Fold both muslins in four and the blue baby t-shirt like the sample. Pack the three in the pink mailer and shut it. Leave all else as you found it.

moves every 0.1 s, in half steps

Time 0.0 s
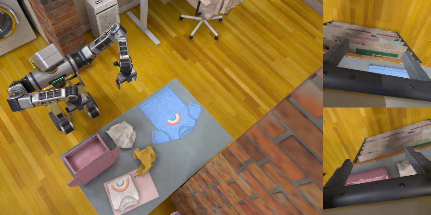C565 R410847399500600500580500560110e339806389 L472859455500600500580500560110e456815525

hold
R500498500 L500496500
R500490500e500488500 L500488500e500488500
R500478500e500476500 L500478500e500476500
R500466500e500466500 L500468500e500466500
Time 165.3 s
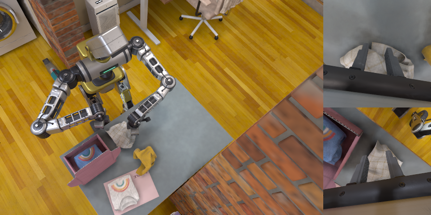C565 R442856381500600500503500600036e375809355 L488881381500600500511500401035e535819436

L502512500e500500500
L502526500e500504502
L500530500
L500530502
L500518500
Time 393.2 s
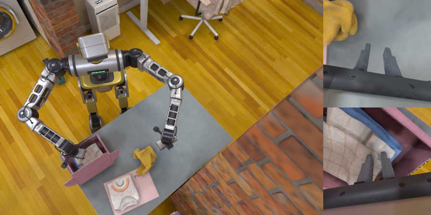C565 R412876336510599499401510513017e347824378 L536861353504600503584495555028e544796422

R502502500
hold
hold
R500500500500500500494
hold
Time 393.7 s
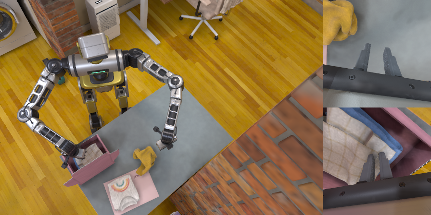C565 R412877336510599499401510513011e348824378 L536861353504600503584495554028e544796422

hold
hold
R500500500500500500496
R502500500
R502500500500500500495
R502500500
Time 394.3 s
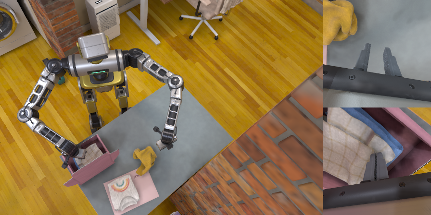C565 R412877336510599499401510513002e348824378 L536861353504600503584495554028e544796422

hold
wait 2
R495500497
R489498496
R485498494
R485498494
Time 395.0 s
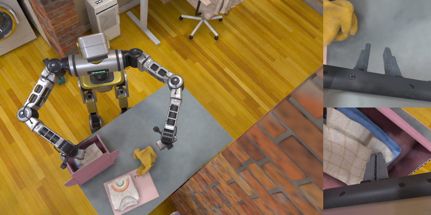C565 R411876335510599499401510513002e347824379 L536861353504600503584495554028e544796422

R485498494
R485498494
R485498494
R487498496
R491498497
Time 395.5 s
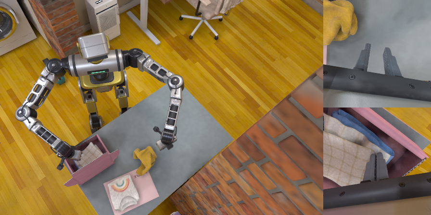C565 R407876333510599499401510513002e345823379 L536861353504600503584495554028e544796422

hold
hold
hold
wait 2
R504500499499500492510
R506500499497500482508
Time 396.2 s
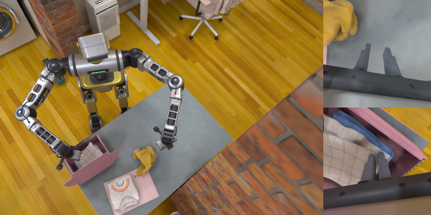C565 R407876333512599498402512513012e344823380 L536861353504600503584495554028e544796422

R504500499497500478500
R502500500497500478503
R502498500498500476500
R500498500499500478500
R496490499498500488500
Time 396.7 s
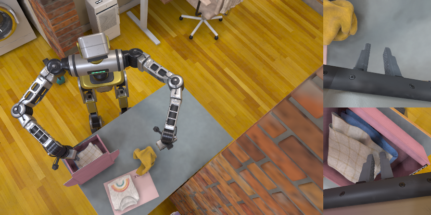C565 R407875333532595496406533512013e337826385 L536861353504600503584495554028e544796422

R490480499499500496503
R486472502
R484468504
R489468506500510502500
R493472507503522504503
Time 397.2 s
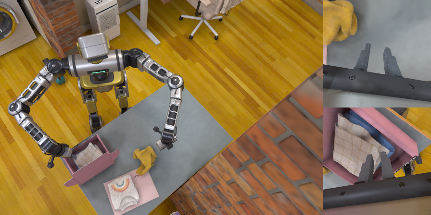C565 R404868334533594495407534515016e334823386 L536861353504600503584495554028e544796422

R498474510503526506500
R500472512503528506500e494480499
R500474512503528506500
R500476512503526506503
R500478514503526506500
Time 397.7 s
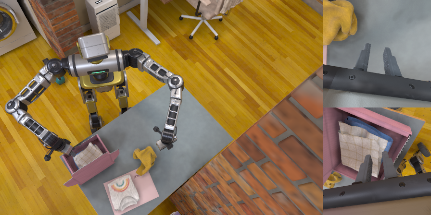C565 R404861337527596489412529539022e332819386 L536861353504600503584495554028e544796422

R500478516503526504500
R501480518503526504500
R503482522503526506500
R506484527505526505500
R509486533505526505504
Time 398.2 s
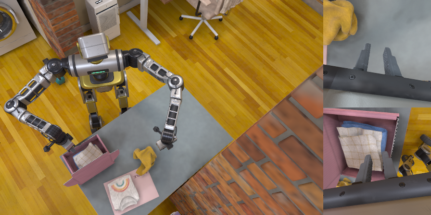C565 R404856343519597486424524560022e333817386 L536861353504600503584495554028e544796422

R512484537503528506500
R514484540503528506500
R517486544503526504500
R519488548503526504500
R522488551505526505500
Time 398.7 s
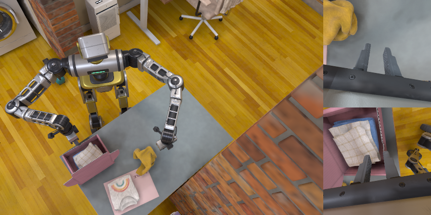C565 R408852354511598484441519578026e335816384 L536861353504600503584495554028e544796422

R524490553505526505504
R527492557503526506500
R524492555503526504500e530484481
R515494534502516502500e517484489
Re506492497
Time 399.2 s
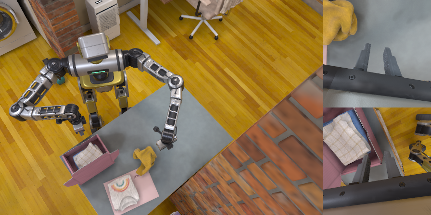C565 R414849367504599485459515590030e342813379 L536861353504600503584495554028e544796422

hold
hold
hold
B500500498
B500500494
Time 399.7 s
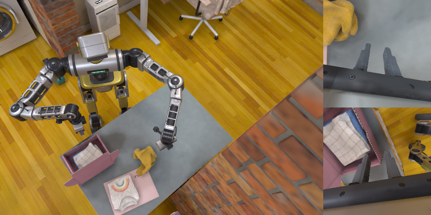C565 R414849367504599485459515590030e342813379 L535861353504600503584495554028e544796422

B500500489
B500500486
B500500486
B500500487
B500500489
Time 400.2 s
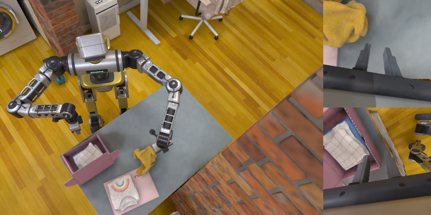C565 R409849368503599485464515592030e338813383 L530861347505600503586495550028e541796417

B500500493
hold
B500500499
hold
B500500498
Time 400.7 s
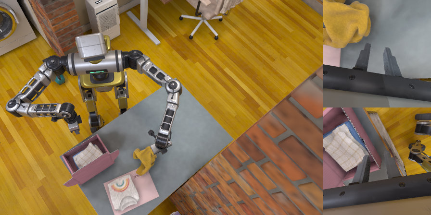C565 R408849368503599485465515592030e337813385 L528861346505600503587495549028e541795415

B500500497
B500500496
B500500496
B500500496
B500500495
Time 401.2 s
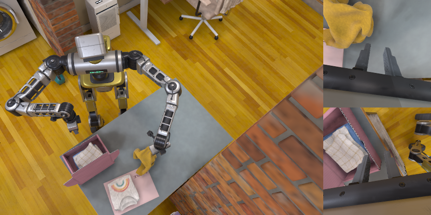C565 R406849369503599485466515593030e336813386 L526861345505600503588495548028e540796413

B500500494
B500500493
B500500493
B500500493
B500500492
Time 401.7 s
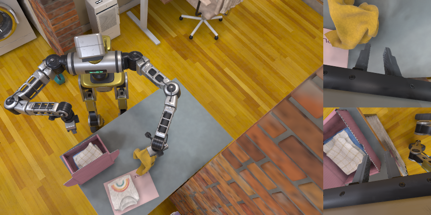C565 R404849369502599485468515594030e334813388 L523861342505600502589495545028e539796411

B500500492
B500500491
B500500491
B500500491
B500500492
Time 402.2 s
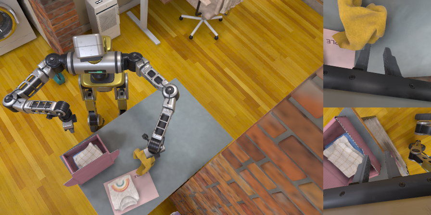C565 R400849370502599485472515595030e331813392 L519861339505600502590495542028e537796407

B500500492
B500500491
B500500491
B500500491
B500500492
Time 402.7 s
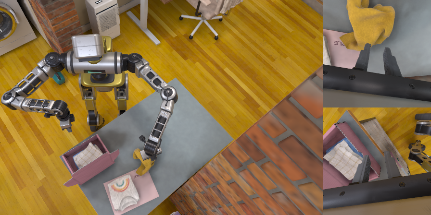C565 R397849371501599485475515596030e328813395 L515861336505600502592495539028e534796404

B500500492
B500500493
B500500493
B500500494
B500500494
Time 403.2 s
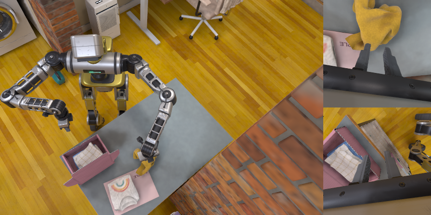C565 R395849372501599485477515596030e327813398 L511861334505600502593495537028e533796401

B500500495
B500500495
B500500496
B500500496
hold
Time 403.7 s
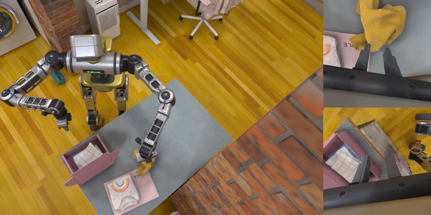C565 R393849373501599485479515597030e325813399 L509861333505600502593495535028e531796399

B500500498
hold
hold
hold
L471512470500502500500
L445522439500504500500
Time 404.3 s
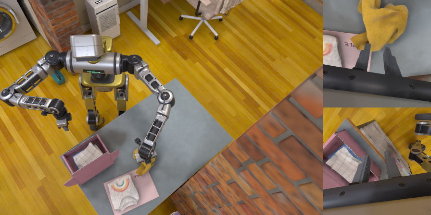C565 R393849373501599485479515597030e325813400 L507862330505600502594495535028e528796396

L442528438500506500500
L457530454
L474532472498502500500
L483536482
L490538489
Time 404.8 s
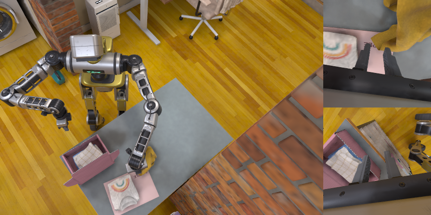C565 R393849373501599485479515597030e325813400 L496870319505600502595495532028e513803387

L493540493
L495542495
L497540496
L500524498
L500508500
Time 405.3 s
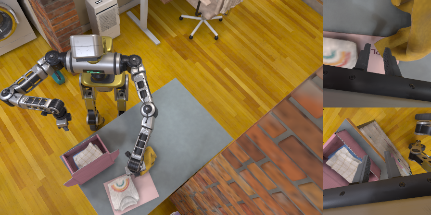C565 R393849373501599485479515597030e325813400 L495880318505600502595495532028e509809386

hold
hold
L500512500
L502522502500500502500
L502524502
L502518500
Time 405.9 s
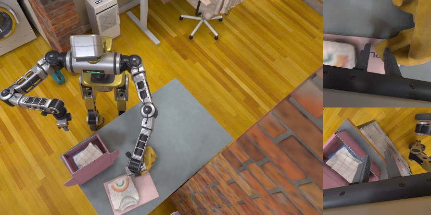C565 R393849373501599485479515597030e325813400 L495884318504600502595496532028e509812386

L500514498
L500510500
L500508500
L500506500
hold
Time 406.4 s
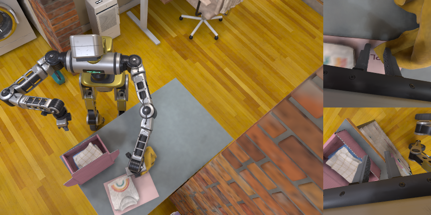C565 R393849373501599485479515597030e325813400 L495886318504600501595496532028e508813386

hold
L500504500
L500502500500500500495
hold
L500502502
L500502502500500502495
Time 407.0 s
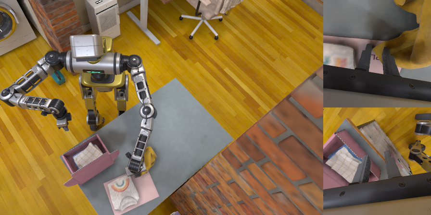C565 R393849373501599485479515597030e325813400 L495886318504600501595496532023e508813386

hold
L502502500500500500500e500492502
L502502500500500500495
hold
hold
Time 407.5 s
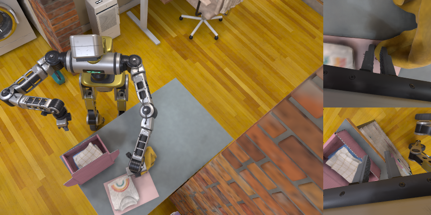C565 R393849373501599485479515597030e325813400 L496886318504600501595496532013e508812386

L500502500500500500496
hold
L502504500
L502502502500500500497
hold
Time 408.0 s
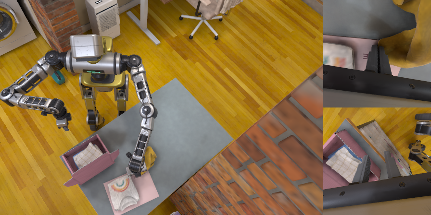C565 R393849373501599485479515597030e325813400 L496886319504600501595496532002e508812386

L502504500500500500505
hold
L502502500500500500495
hold
hold
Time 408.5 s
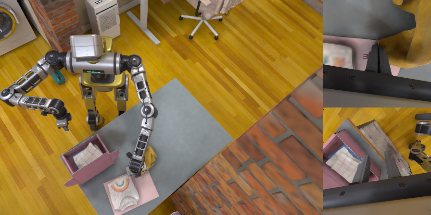C565 R393849373501599485479515597030e325813400 L496886319504600501595496532002e508812386

hold
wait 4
L504490499500508500500
L506476499500516500500
L506468497500518500500
L506470497500518500500
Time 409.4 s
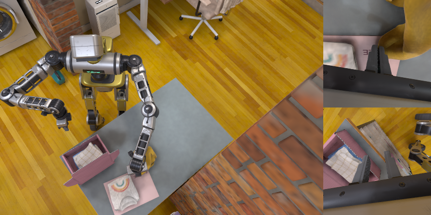C565 R393849373501599485479515597030e325813400 L497881318504600501598496521002e510810386

L506474499500522498500
L508476499497526496500
L508478501497528494500
L512480500497528494500
L512480502497528496500
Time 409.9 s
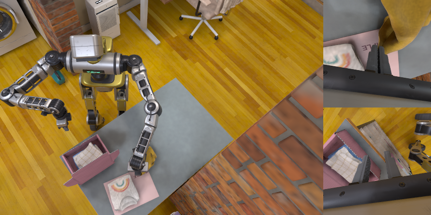C565 R393849373501599485479515597030e325813400 L499875318507600497600493497002e514806388

L514482502497528496500
L515482504497530494500
L515482504497530494500e520480511
L517484506497528496500
L519486505497528496500
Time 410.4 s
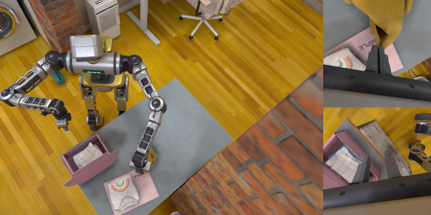C565 R393849373501599485479515597030e325813400 L504870319510599492595488471002e520801390

L519488505497528496500
L517490506497528496500
L519492505497530496500
L521492507495530497500
L526492508496530499500
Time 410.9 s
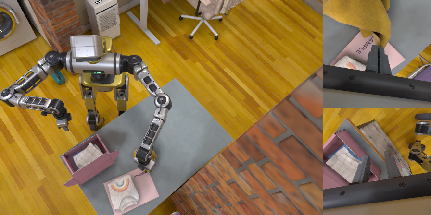C565 R393849373501599485479515597030e325813400 L509867321510598486583484446002e527800395

L526492510496530501500
L528494510496530501500
L530494512494530499500e532494526
L532496511494530499500e533492532
L530498512496528501500
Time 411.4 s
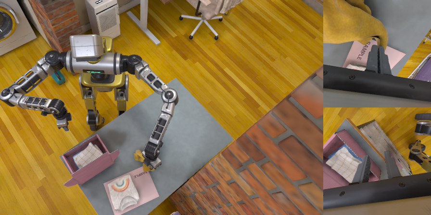C565 R393849373501599485479515597030e325813400 L517866324505598479564480426002e536799402

L519500507498518500500
hold
L498500500
hold
hold
hold
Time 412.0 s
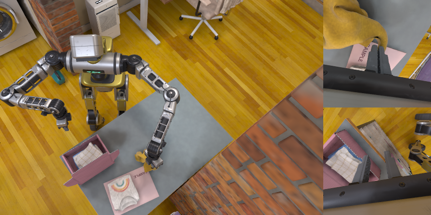C565 R393849373501599485479515597030e325813400 L519866325504597478560480423002e538799404

L522498511500506500500
L544498524498510502500
L551498529499510504500
L549498531499510504500
L547496531498510502500
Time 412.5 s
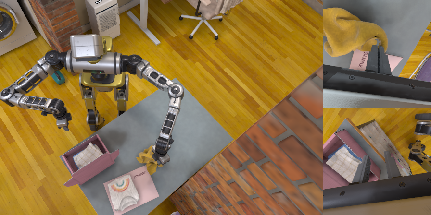C565 R393849373501599485479515597030e325813400 L529865330500597477555480419002e545800412

L547496533498510502500
L547498533498512502500
L546498536500510502500
L544498540500504502500
L545498542501500504500
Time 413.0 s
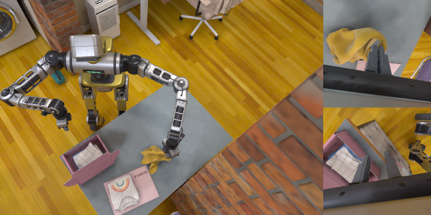C565 R393849373501599485479515597030e325813400 L541864340496597476549481415002e552802424

L544498548501498506500
L540496553
L537496555503498504500
L533498558503498504500
L529498556501498506500
